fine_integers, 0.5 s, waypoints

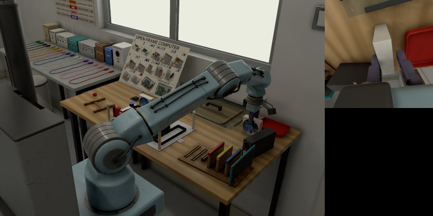R 745 -82 75, 0 0 -100, 100 0 0, 33. Base. Camera -359 -614 742, 64 61 -46, 69 -72 0
74466,-8203,7469,22153,22250,-47,3290,0,0,0

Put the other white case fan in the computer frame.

74450,-8192,7432,22248,22151,-43,68,-3,-3,0
